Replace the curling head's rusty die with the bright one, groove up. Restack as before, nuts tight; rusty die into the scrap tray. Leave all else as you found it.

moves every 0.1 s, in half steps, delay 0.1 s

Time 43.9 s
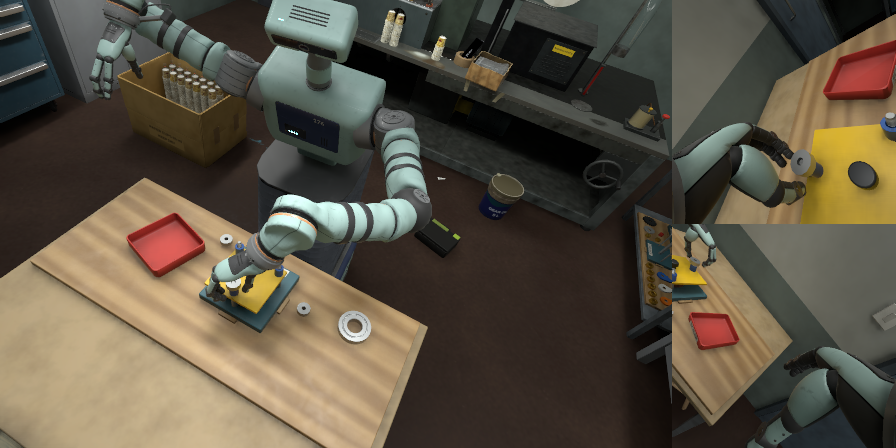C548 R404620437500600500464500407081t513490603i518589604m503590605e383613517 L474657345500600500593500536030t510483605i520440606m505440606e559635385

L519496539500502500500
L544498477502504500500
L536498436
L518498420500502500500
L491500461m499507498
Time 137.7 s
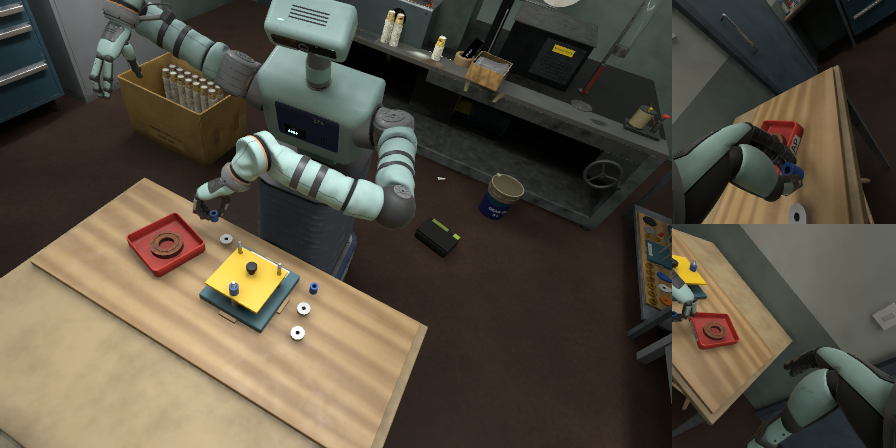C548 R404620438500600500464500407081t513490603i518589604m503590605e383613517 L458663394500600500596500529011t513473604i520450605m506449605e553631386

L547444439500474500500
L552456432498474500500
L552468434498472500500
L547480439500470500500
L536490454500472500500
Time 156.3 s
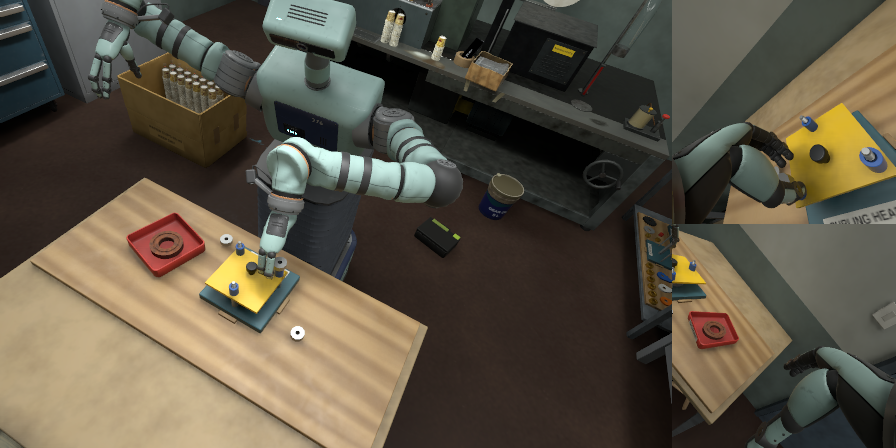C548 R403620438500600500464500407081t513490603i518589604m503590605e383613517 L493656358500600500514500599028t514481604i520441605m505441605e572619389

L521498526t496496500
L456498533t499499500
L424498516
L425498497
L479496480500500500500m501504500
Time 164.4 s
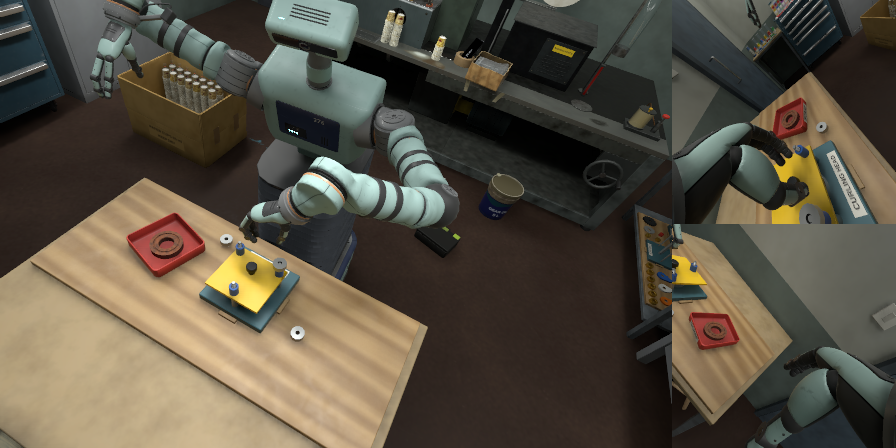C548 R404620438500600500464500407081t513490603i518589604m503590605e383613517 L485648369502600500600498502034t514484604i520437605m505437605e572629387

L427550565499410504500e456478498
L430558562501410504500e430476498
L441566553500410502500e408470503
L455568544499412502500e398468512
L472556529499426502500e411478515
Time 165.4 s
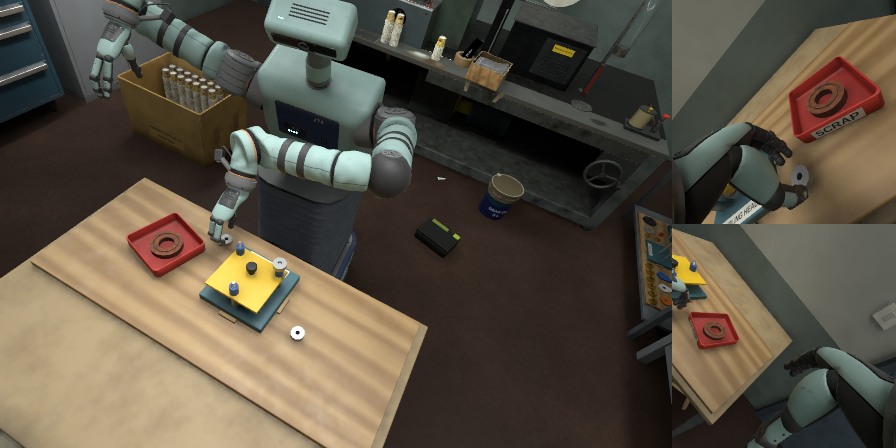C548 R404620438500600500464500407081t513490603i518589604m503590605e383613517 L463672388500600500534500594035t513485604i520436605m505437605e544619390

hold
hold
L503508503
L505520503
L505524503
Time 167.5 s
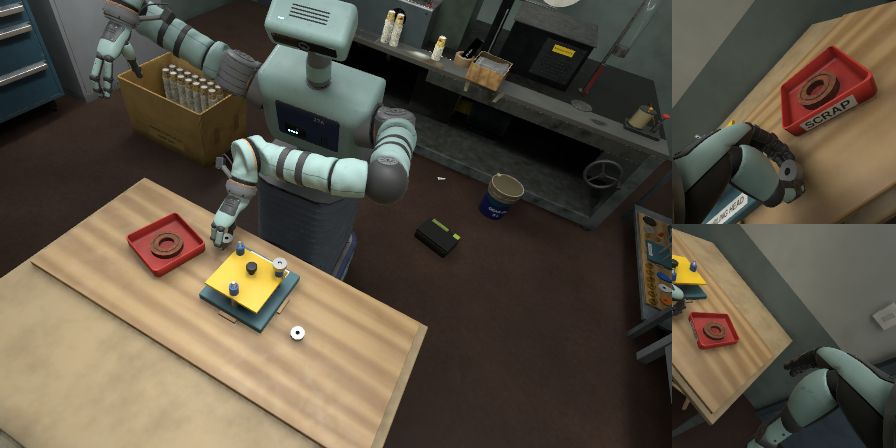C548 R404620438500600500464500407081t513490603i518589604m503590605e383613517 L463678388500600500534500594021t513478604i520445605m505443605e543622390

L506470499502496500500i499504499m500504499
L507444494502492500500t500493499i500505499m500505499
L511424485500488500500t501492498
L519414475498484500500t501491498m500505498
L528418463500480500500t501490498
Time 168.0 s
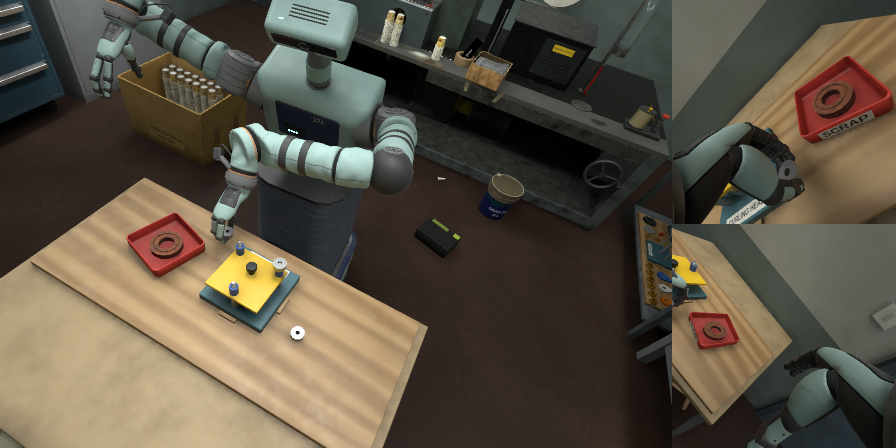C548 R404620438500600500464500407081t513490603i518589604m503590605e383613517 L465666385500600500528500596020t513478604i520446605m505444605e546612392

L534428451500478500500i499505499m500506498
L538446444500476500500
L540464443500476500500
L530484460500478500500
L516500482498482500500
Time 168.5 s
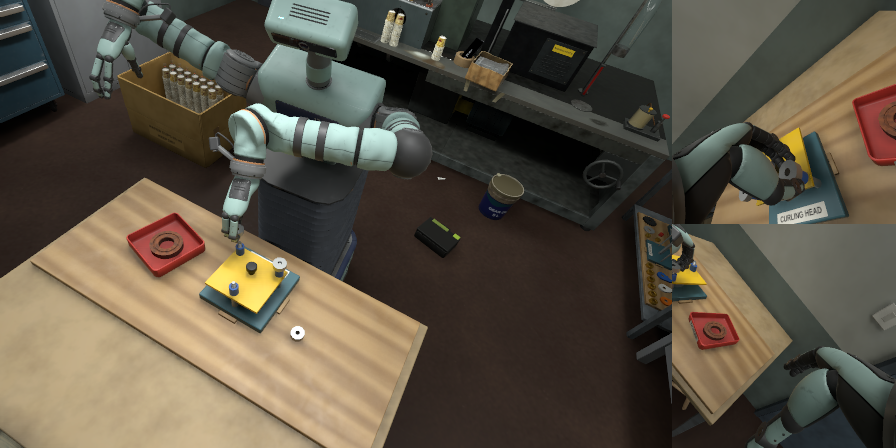C548 R404620438500600500464500407081t513490603i518589604m503590605e383613517 L474651372500600501507499600020t513478604i520446605m505444605e551606394

L507502494
hold
hold
hold
L499496502t500491498i499504499m500504499
L497498505
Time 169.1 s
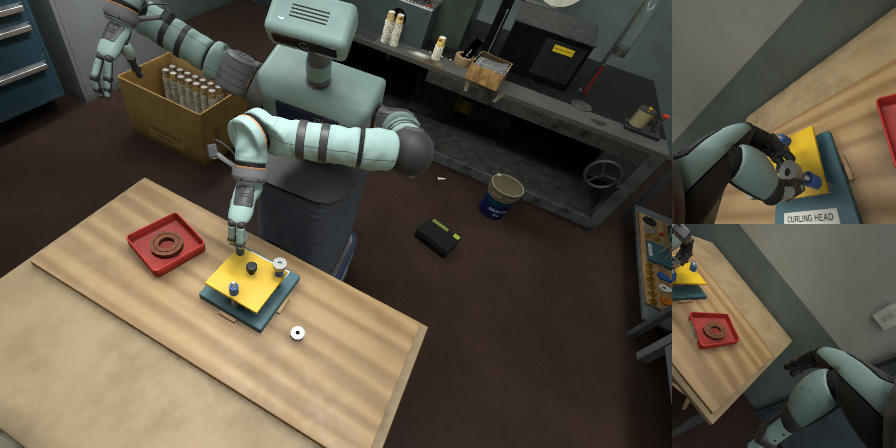C548 R404620438500600500464500407081t513490603i518589604m503590605e383613517 L475652370500600500501500600020t513478604i520446605m505444605e551606394

L499506504
L500514502
L502516501t501492498i500504499
L504516501500506500500
L502510501502544500500
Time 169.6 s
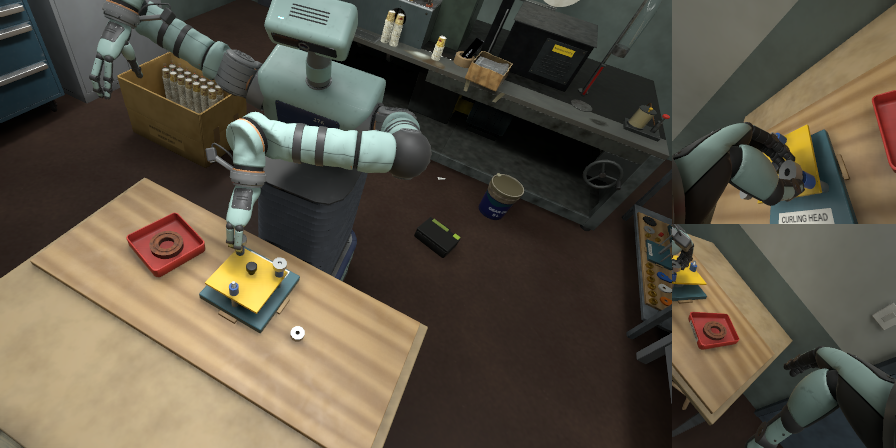C548 R404620438500600500464500407081t513490603i518589604m503590605e383613517 L474655370500600500501500600020t512478604i520446605m505444605e550607394

L502500501500580500500
L504498501498560500500t501491498
Lt501490498m500505498
L502500500500504500500t499489497i499505499
hold
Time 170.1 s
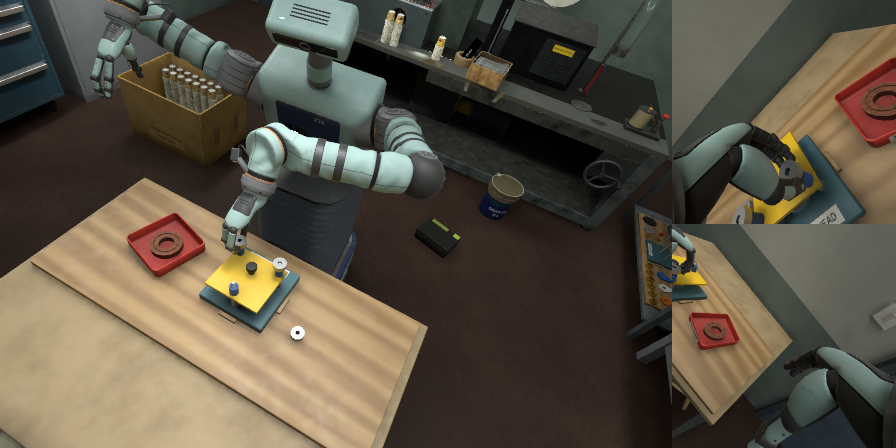C548 R404620438500600500464500407081t513490603i518589604m503590605e383613517 L474656370500600500540500592020t514478604i520446605m505445605e559616389

Lt499490497i499504499m500504499
Lt499492498i499503499m500503499
L500498490t500497500i500501500m500501500
L501496479t500501500i500499500m500499500
L533496482i500498500m500498500
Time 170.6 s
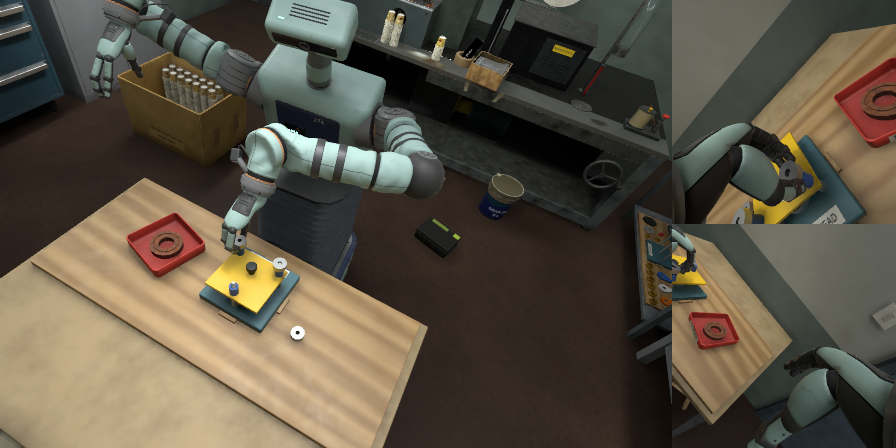C548 R404620438500600500463500407081t513490603i518589604m503590605e383613517 L474656369500600500541500591023t514482605i520447605m505446605e559616389

L558498492t499497499i500497500m500497500
L525498521t499498499i500496500m500497500
L472496546t499500500i500495500
L433494538m500498500
L425496520502500500500
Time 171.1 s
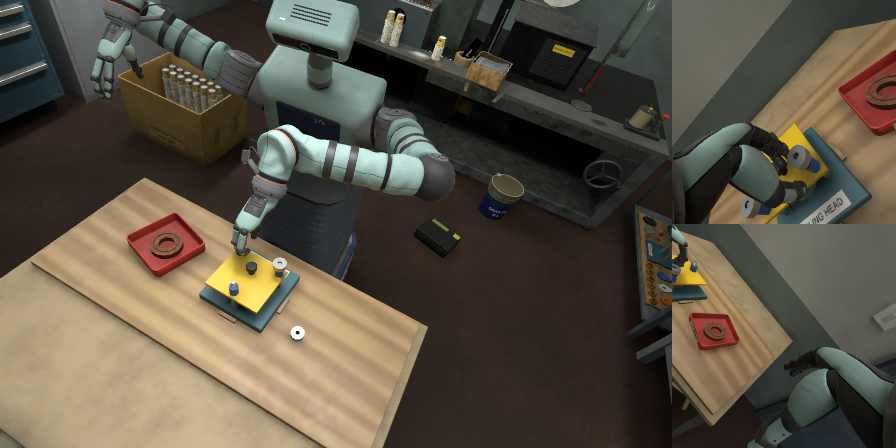C548 R405620437500600500464500407081t513490603i518589604m503590605e383613517 L476656372500600500540500592031t514481604i520435606m505440605e558615390

L472496488i500503500
L533496459
L574498464
L578500490
L527498520t495495499
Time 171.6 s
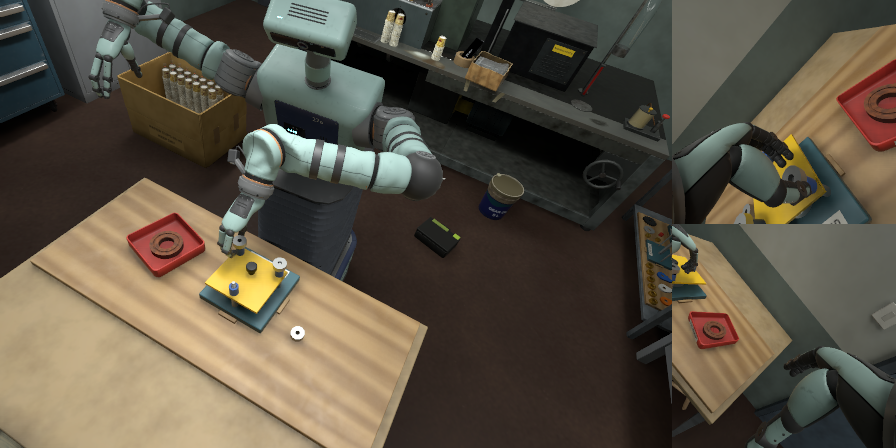C548 R404620438500600500463500407081t513490603i518589604m503590605e383613517 L478656368500600500540500592030t515484605i520441605m505440605e565616389

L467496545t498498500
L431498537
L426498518
L474496488
L534496461
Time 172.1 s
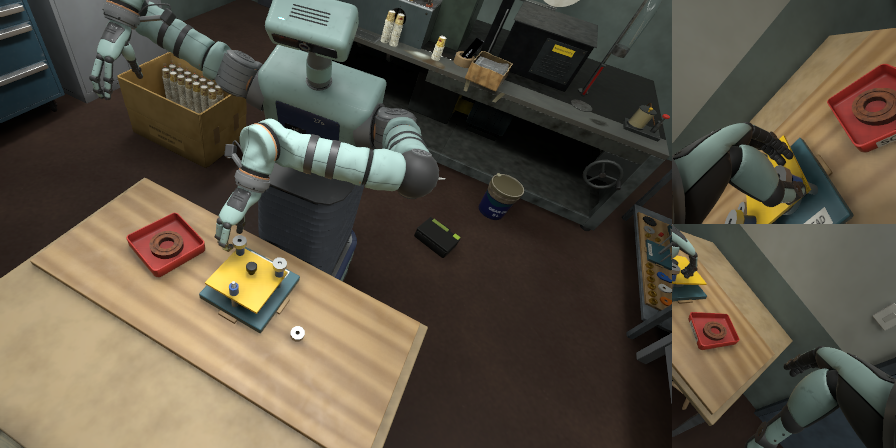C548 R404620438500600500464500407081t513490603i518589604m503590605e383613517 L468656373501600501540499592028t512481605i520440606m505440605e554615390

L572498466
L577498488
L527498520t496496499
L467498545
L431498537t500500499
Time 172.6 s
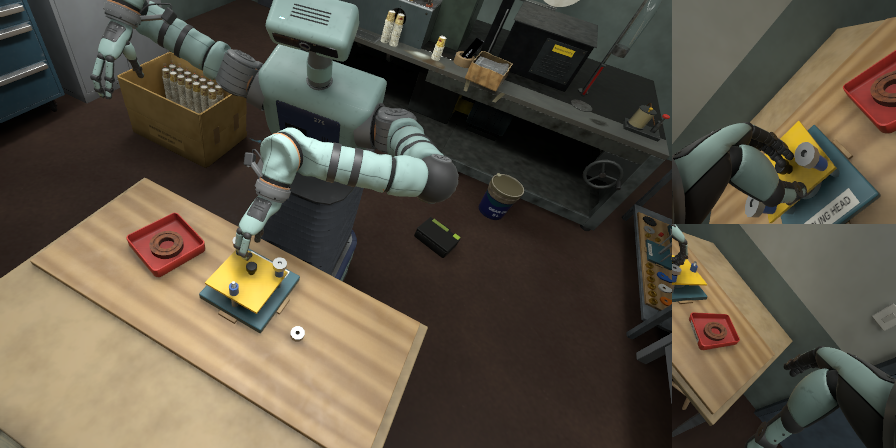C548 R405620438500600500464500407081t513490603i518589604m503590605e383613517 L479656370500600500540500592028t512481605i519439606m505440605e562615390

L428498517500500500500t501500500
L476496487
L534496461
L572498466
L576498490
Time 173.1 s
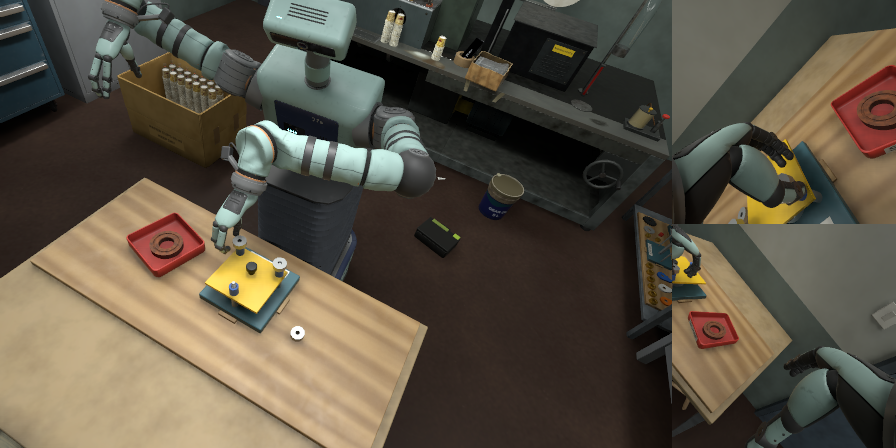C548 R403620438500600500463500407081t513490603i518589604m503590605e383613517 L471656369500600500540500592028t514481605i520440606m505440605e557616389

L527498520t495496500
L467498545t498499500
L433498537
L428498515
L474496486500500500500
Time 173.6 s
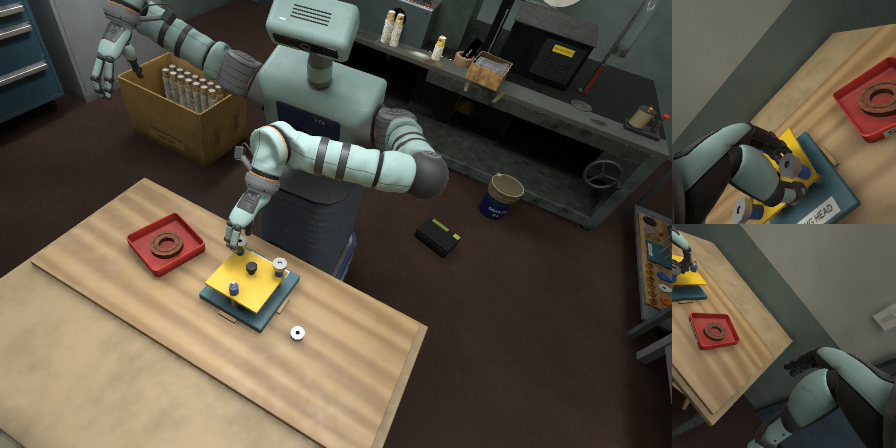C548 R404620437500600500464500407081t513490603i518589604m503590605e383613517 L471657373500600501539499592030t512481605i520439606m505438605e554615390

L534496461e529522491
L572498466e562520492
L578500490e567508498
L527498520t496495499e521498501
L467496545t499498500
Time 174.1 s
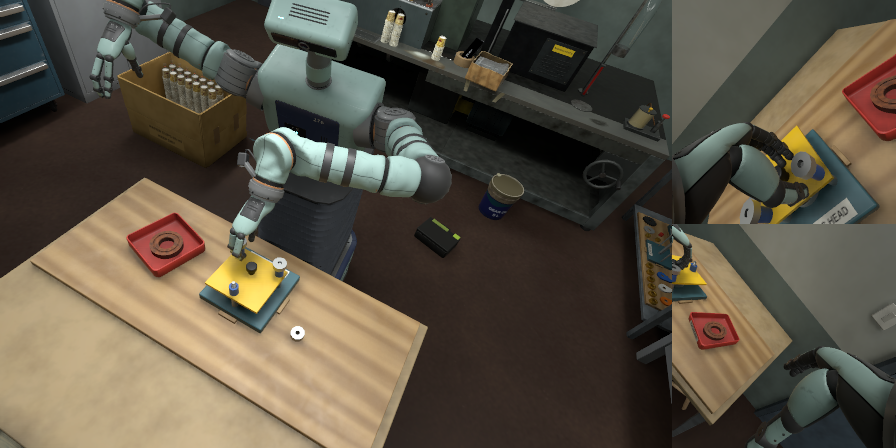C548 R405620438500600500464500407081t513490603i518589604m503590605e383613517 L481657368499600500539500592029t513482605i520441606m505440605e565617389

L431498537t500499500
L426498518
L476496485500500500500
L536496461
L572498466
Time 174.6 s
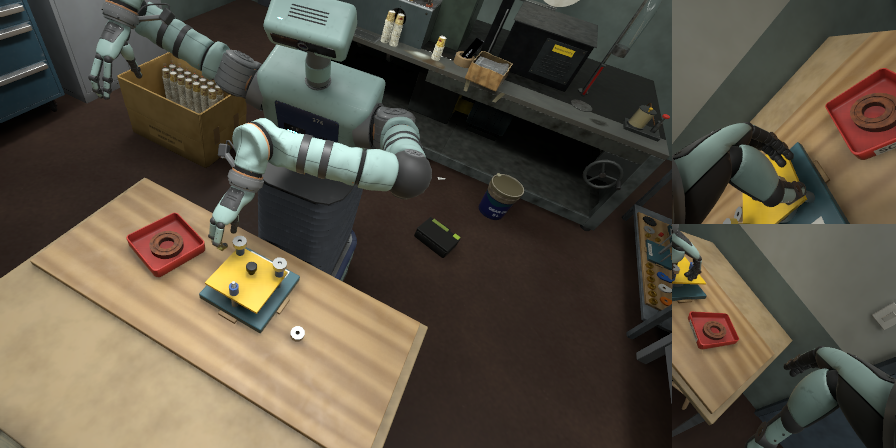C548 R403620438500600500464500407081t513490603i518589604m503590605e383613517 L470657370501600500539499592028t512481605i520440606m505440605e557617389

L576498490
L527498520
L467498545
L431496537
L426496516
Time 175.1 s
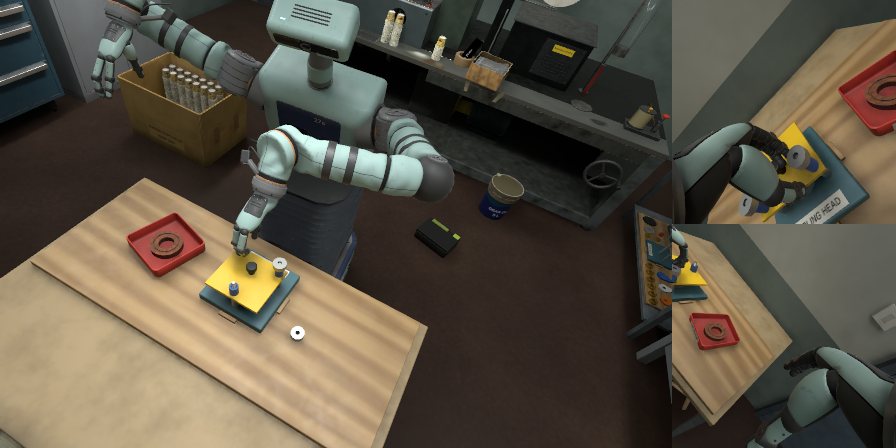C548 R405620438500600500464500407081t513490603i518589604m503590605e383613517 L478657371500600500538500592030t512481605i519435606m505440605e562616389

L476496485500500500500
L536498461
L573498468
L576498490
L527498520t496496499
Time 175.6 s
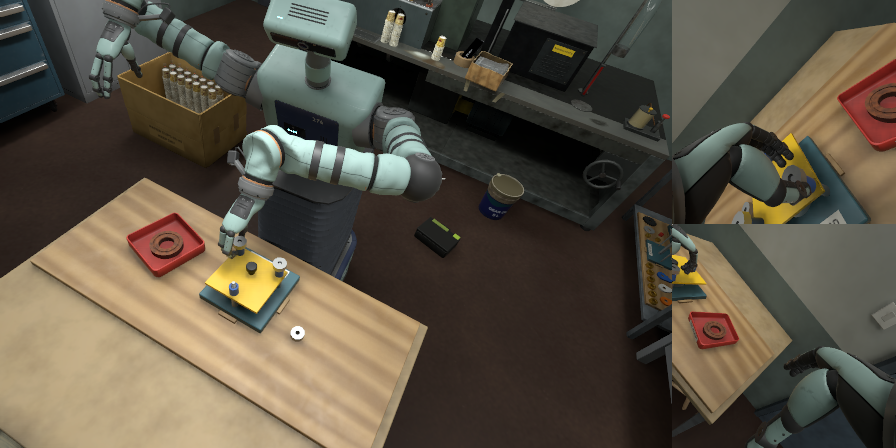C548 R404620438500600500464500407081t513490603i518589604m503590605e383613517 L478657368500600500538500592030t514483605i520441606m505440605e565617389

L467496545
L431496537t500499500
L426498516
L476498485500500500500t501500500
L536496461
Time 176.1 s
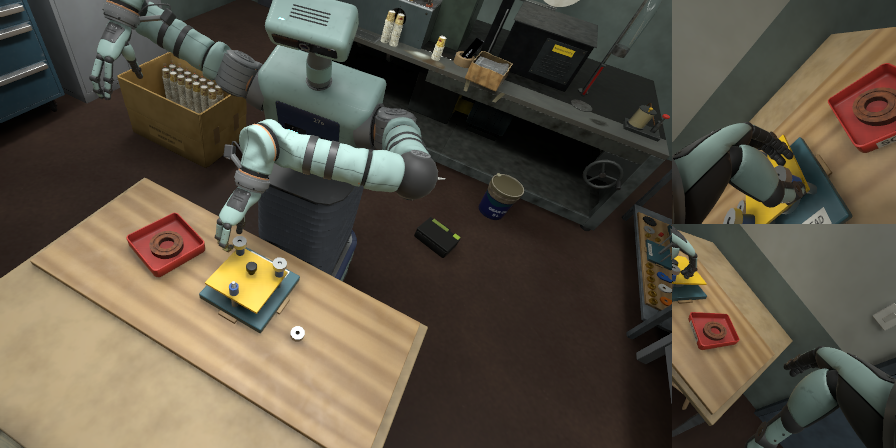C548 R404620438500600500464500407081t513490603i518589604m503590605e383613517 L468657373501600501539499592028t512480605i520440606m505440605e554616390

L572498466
L576498490t498500500
L527498520t495496500
L467496545t498498500
L431496537t500499500
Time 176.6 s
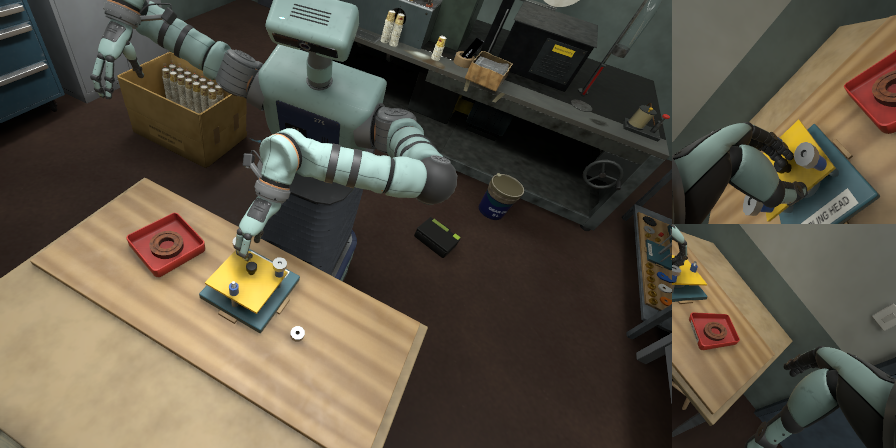C548 R405620438500600500464500407081t513490603i518589604m503590605e383613517 L480657369500600501538500592028t513482605i520441606m505440605e564617389

L426498518
L481498498
L539498483
L545498483
L521498493
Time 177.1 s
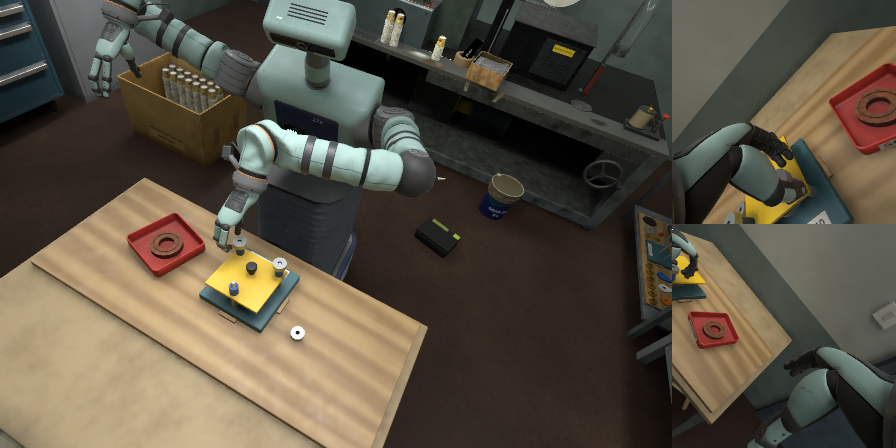C548 R403620438500600500463500407081t513490603i518589604m503590605e383613517 L472657372501600500538499592028t513481605i520440606m505440605e557616389

hold
hold
hold
hold
L504496501498506500500t500495500i500505500m500504501
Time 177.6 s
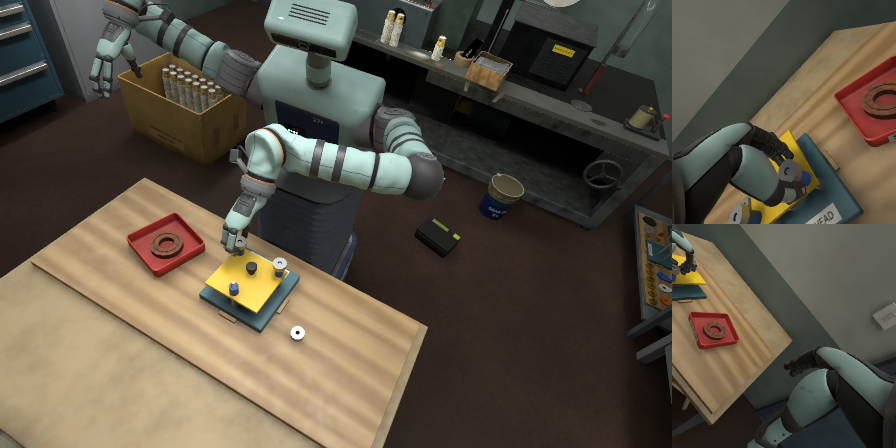C548 R404620438500600500463500407081t513490603i518589604m503590605e383613517 L474657371500600500538499592027t513481605i520441606m505440605e559616389

L504496501498520500500
L502496501500552500500t500498500i500502500m500502500
L502498501502580500500t500495499i500502499m500501499
L504498501500592502500t501488496i499505498m500504497
L504498501500596502500t501482494i499508498m500507497
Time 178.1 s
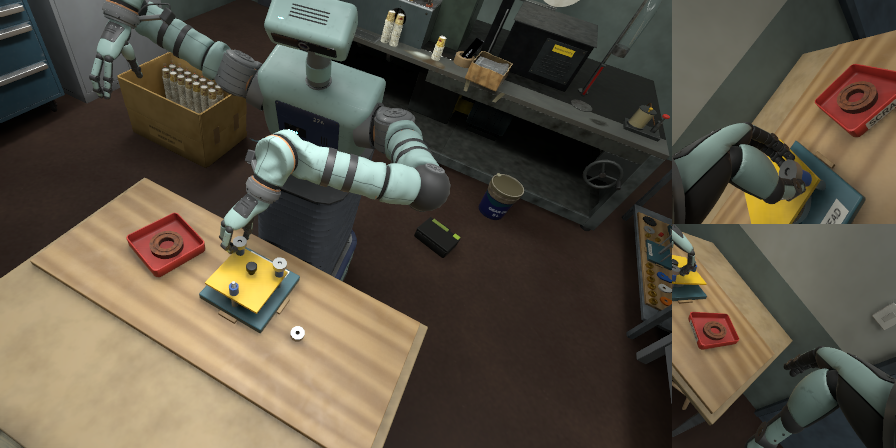C548 R404620438500600500464500407081t513490603i518589604m503590605e383613517 L474657371501600500569499573022t514478605i520444605m505442605e565623387

L502498500500596500500t500483494i499507498m500507497
L500496500500596500500t499483494i499509497m500509497
L500496500500596500500
L500496500502596501500i499508498
L500496500502596500500t498482494m499507498
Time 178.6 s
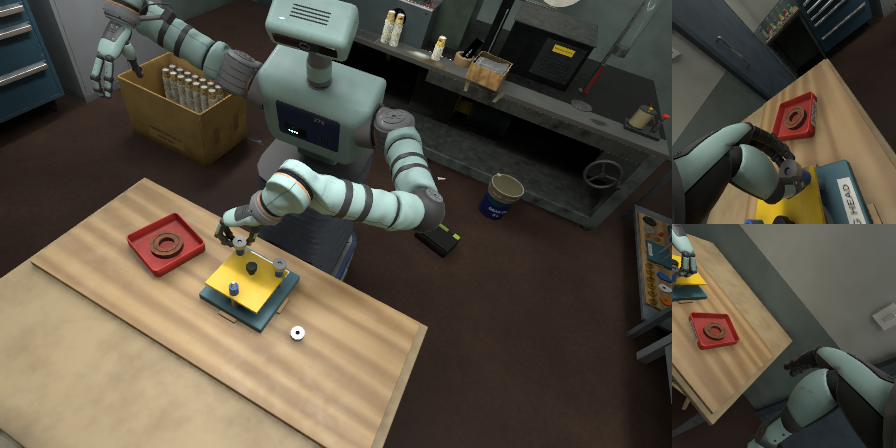C548 R404620438500600500464500407081t513490603i518589604m503590605e383613517 L475657371501600499600499491019t515476604i520445605m506444604e564636385

L500496502500594500500
L499496502500582500500
L499496502500570500500
L499494504500562500500t493482494e420500517
L499496504500540500500e436514515
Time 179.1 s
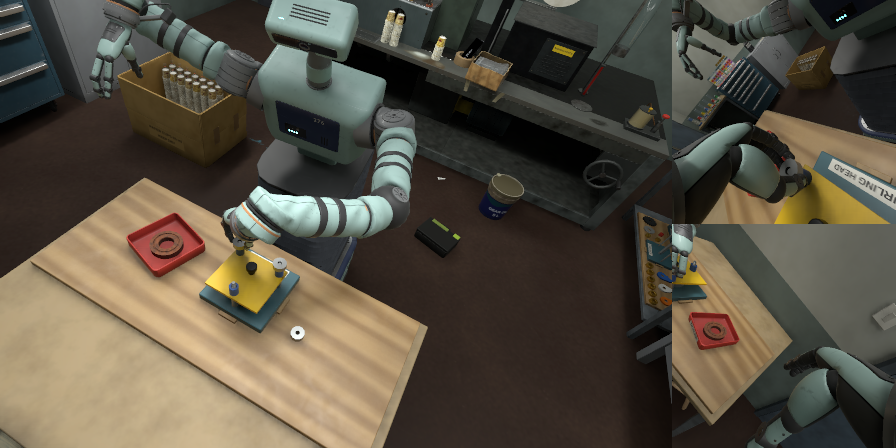C548 R404620438500600500464500407081t513490603i518589604m503590605e383613517 L475657370500600500559500419018t519476604i520444605m504445605e542637387

Lt490483494i499509497
L501496504498504499500
Lt488483494m501505498
Lt490485495i499507498
L502496501t495494498i500503499m501502499
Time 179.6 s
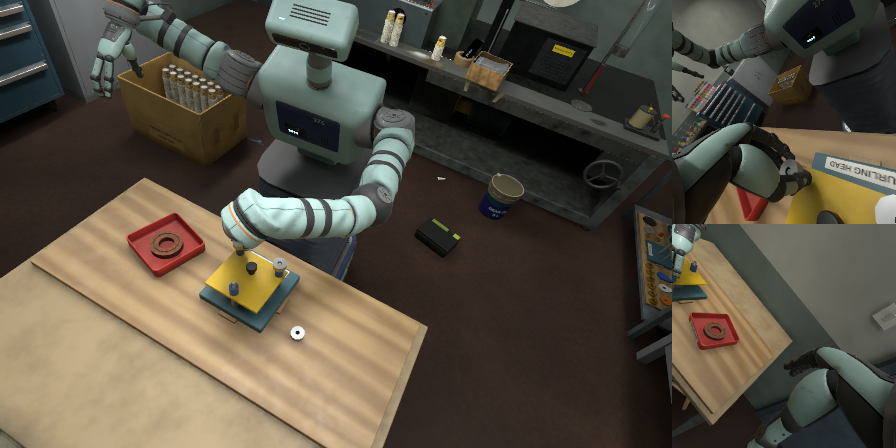C548 R404620438500600500464500407081t513490603i518589604m503590605e383613517 L475657370500600500549500413018t520475604i520445605m504445605e539638388

L504494501t500501500i500499500m500499500e490504502
L506474499500498500500e482502504
L507450496500490500500t499502500i499499500m500499500e483490508
L515448492500464500500t500502500i499499500m500499500e512496497
L525464484500434500500t498507500i500494500m500494500e546518487
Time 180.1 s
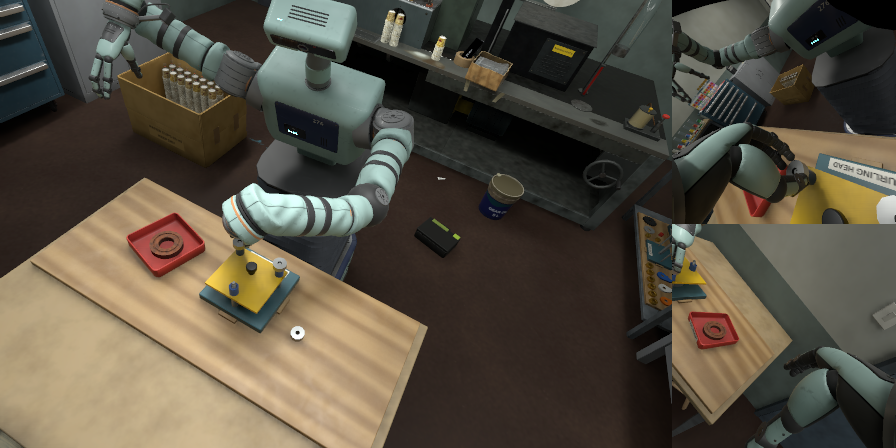C548 R404620438500600500463500407081t513490603i518589604m503590605e383613517 L475652369500600500552500415021t520477604i520443605m504443605e537638388

L537486467500418500500t495507500i500494500m501494500e562538485
L546500452500414500500t494506500e569542490
L555516444500414500500e574544493
L561528438500416500500t497502500i500499500
L562536434500418500500
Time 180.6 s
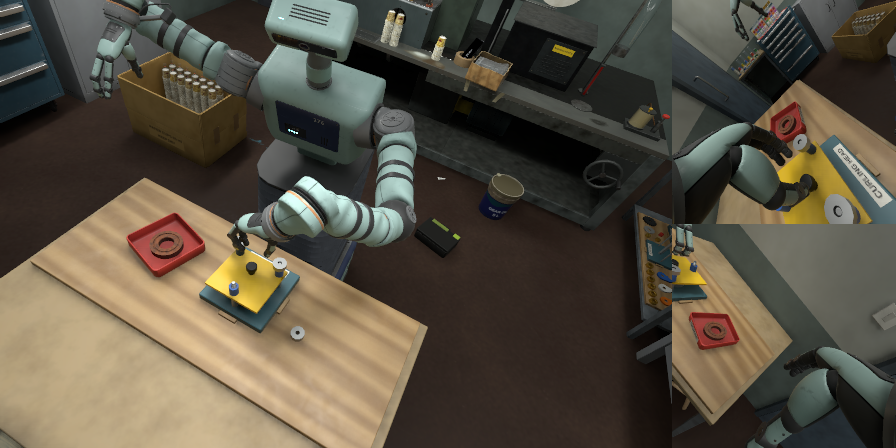C548 R404620438500600500464500407081t513490603i518589604m503590605e383613517 L485650359500600500596500472034t514484604i520437605m505437605e555646385

L564542433498420500500
L561548438498420500500
L556552442500418500500e546536512
L548550450500418500500
L538550460498418500500
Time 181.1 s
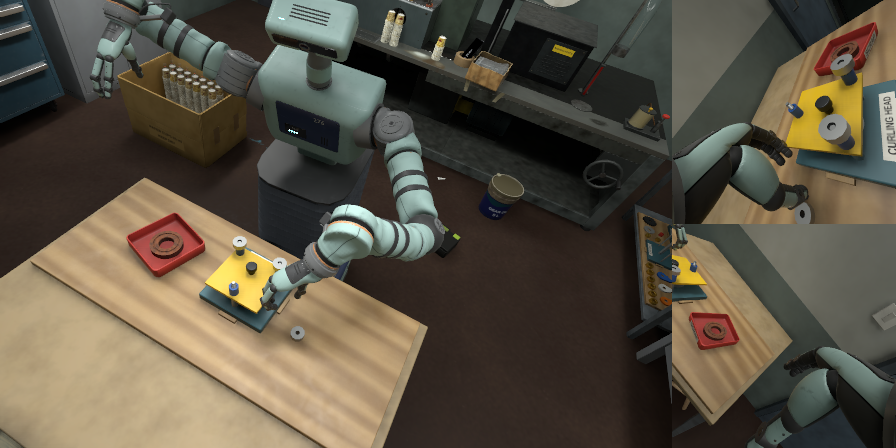C548 R404620438500600500464500407081t513490603i518589604m503590605e383613517 L503664339500600501583500555036t513485604i520437605m505437605e576657388

L525540476498430499500
L514526489500448498500
L507512494500470500500
L504502499498488500500
hold
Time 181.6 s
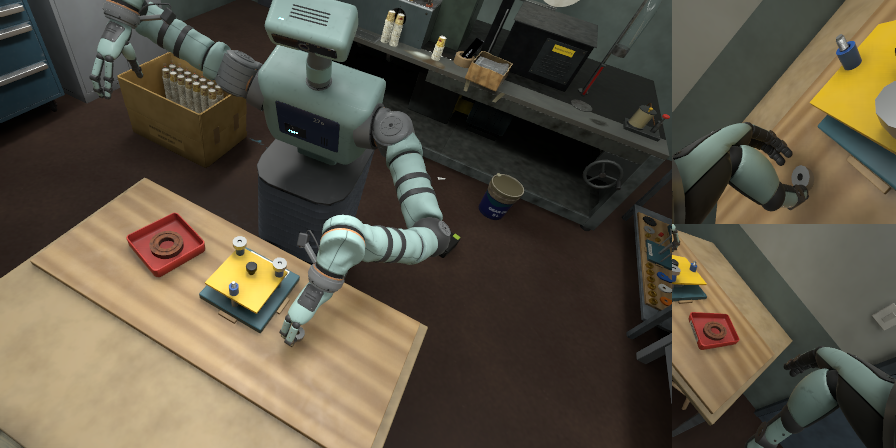C548 R404620438500600500464500407081t513490603i518589604m503590605e383613517 L507672334500600500548500588036t513485604i520437605m505437605e578658388

hold
L501508504
L501520504
L501524504502502500500
L501520506
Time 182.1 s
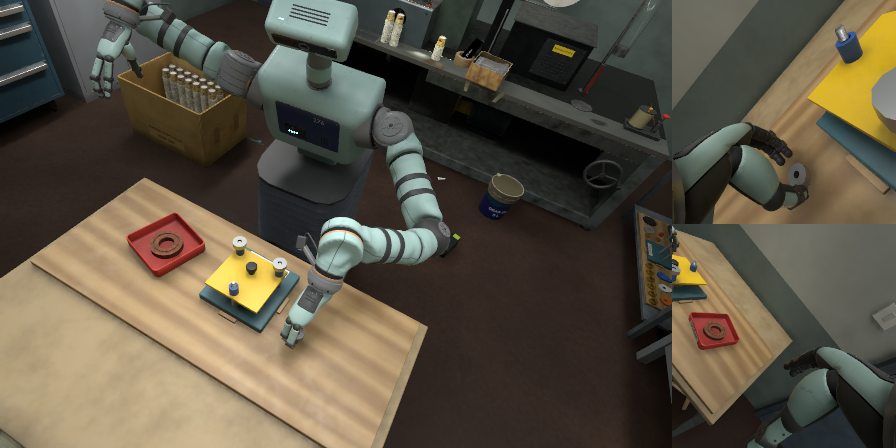C548 R404620438500600500464500407081t513490603i518589604m503590605e383613517 L508676334500600500547500588036t513485604i520437605m505437605e579661389

L503510503
hold
hold
hold
Lt500495500i500505500m500504500
hold
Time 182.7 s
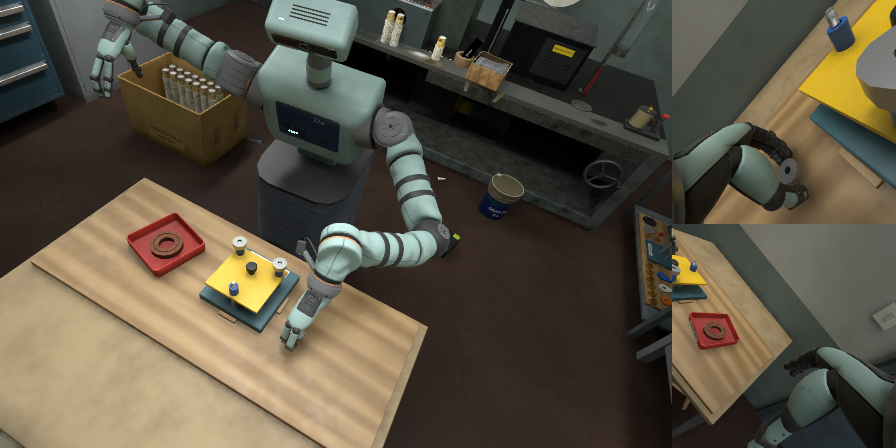C548 R404620438500600500464500407081t513490603i518589604m503590605e383613517 L508678334500600500548500588034t513484604i520437605m505438605e579661389

Lm500504500
Lt500496500i500505500m500504500
Lm500504500
Lt499497500
Lt500499500i500501500m500501500
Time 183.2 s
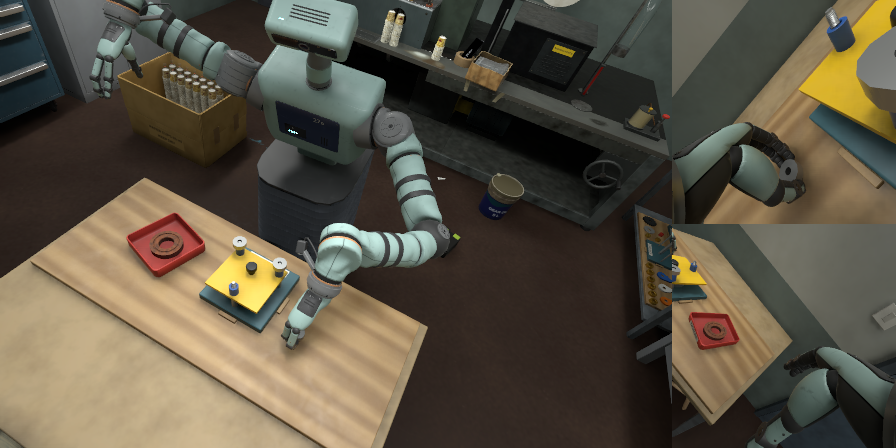C548 R404620438500600500464500407081t513490603i518589604m503590605e383613517 L508678334500600500548500588023t513479604i520444605m505443605e579661389

Lt500495499i499502499m500502499
Lt501491498i499504499m500504499
Lt501491498
L499480504500492500500t501490498i500505499m500505499
L491448506500480500500
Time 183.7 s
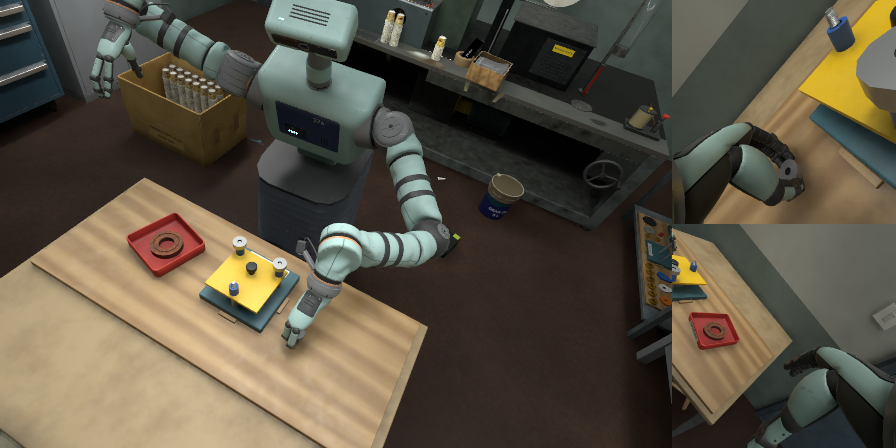C548 R404620438500600500464500407081t513490603i518589604m503590605e383613517 L508677334500600501546499589020t513477604i520445605m505444605e579660389

L478422511498466500500i499506499m500506498
L457412518500454500500
L438416525500448500500i499505499
L423428533498446500500
L412446537500440500500
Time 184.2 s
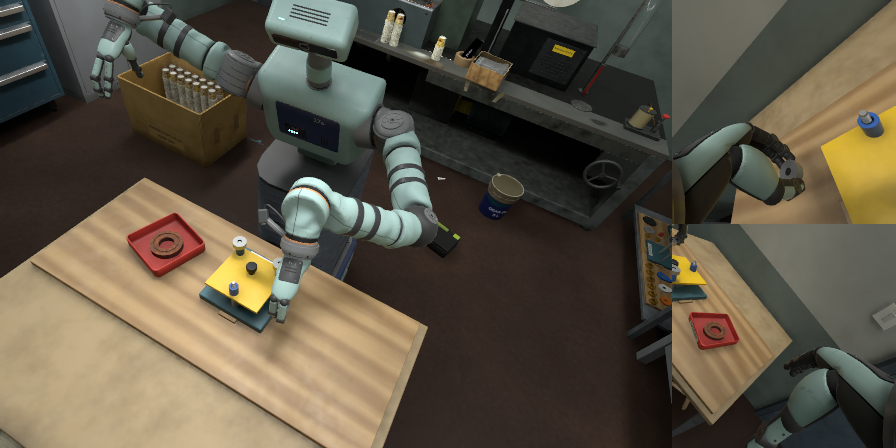C548 R404620438500600500463500407081t513490603i518589604m503590605e383613517 L496658338500600500510500599020t513477604i520445605m505444605e566647385

L406462539500434500500
L421476533498436500500t500491498i500504499m500505498e381426528
L450490522498444500500e415434532
L478498513499460502500t500492498e448458525
L497498505499482502500m500504499e478486511
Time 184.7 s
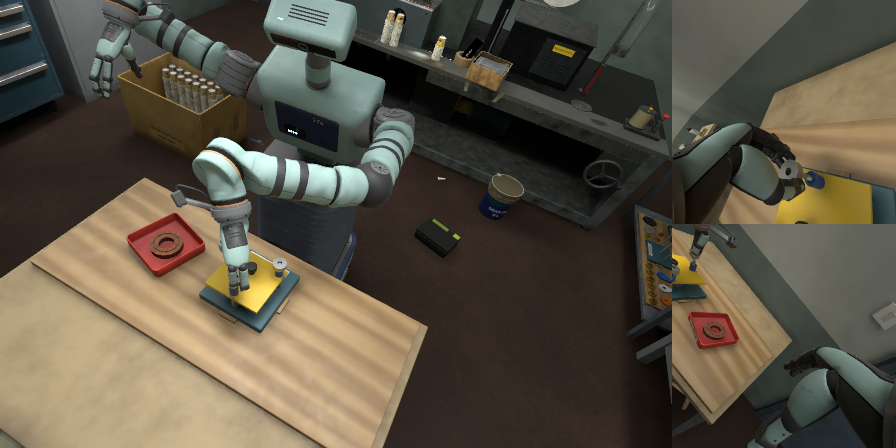C548 R404620438500600500463500407081t513490603i518589604m503590605e383613517 L476652346501600500453500589020t513478604i520446605m505444605e535625391

Li499503499
hold
Lt500493498
L503500503
L500502502t500491498i499504499m500505498
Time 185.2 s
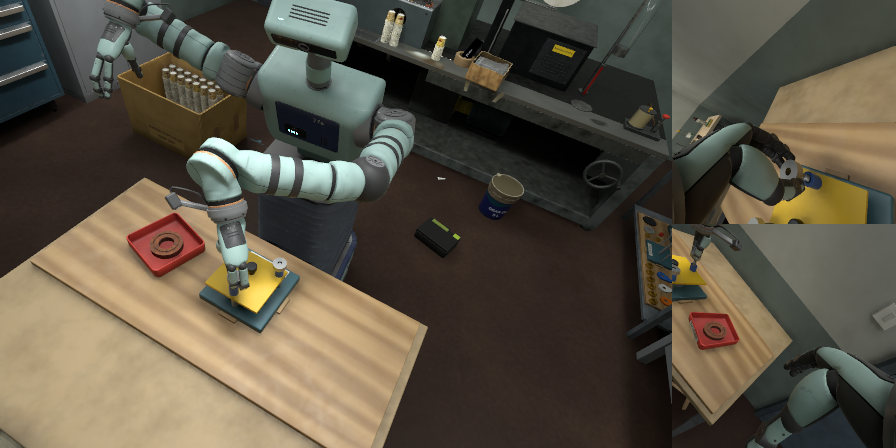C548 R404620438500600500464500407081t513490603i518589604m503590605e383613517 L476652346500600500452500588020t513478604i520445605m505444605e535624392

L500504502t500490498e492500502
L502510501t500489498i499505499m500506498e496498501
L504512501e498504499
L503512503
L503510503500524500500t500491498i500504499m500505498
